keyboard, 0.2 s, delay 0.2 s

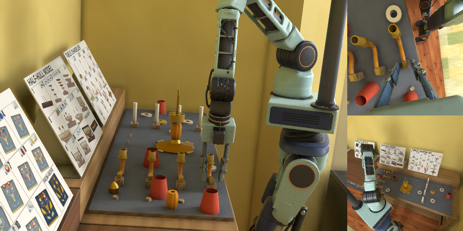R 155 553 1412, -1 99 16, 100 0 1, 38. Base. Camera 1418, 2 26 97, 100 -6 0

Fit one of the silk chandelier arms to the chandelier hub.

-
